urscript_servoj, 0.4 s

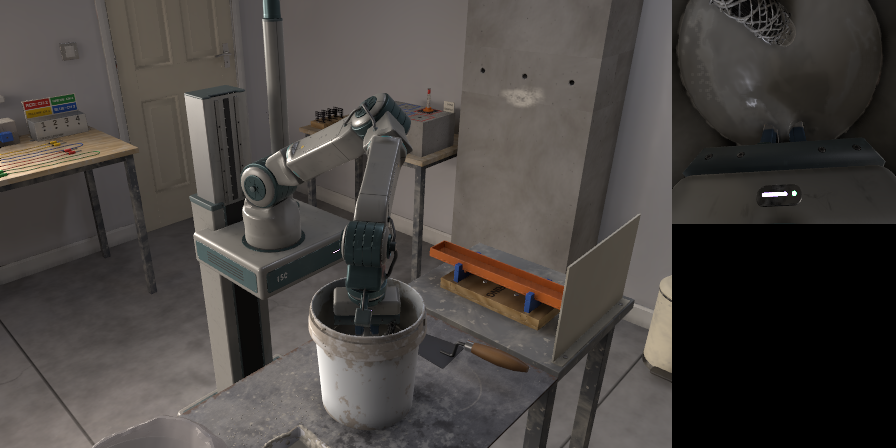R joints -14 57 -62 88 -128 -75 -12, 573 -196 926, -7 9 -99, -72 -70 -1, 11. Torso joints 510. Base. Camera 1146 -819 1567, -65 63 -42, 70 71 -2
servoj([-0.2506, 0.9880, -1.0878, 1.5307, -2.2355, -1.3165, -0.2033])
rq_move(229)
set_torso([0.510])
set_base([0.000, 0.000, 0.0000])

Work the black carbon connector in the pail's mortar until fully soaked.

servoj([-0.2624, 0.9333, -1.1400, 1.4812, -2.2813, -1.3535, -0.1701])
rq_move(255)
set_base([0.000, 0.000, -0.0004])
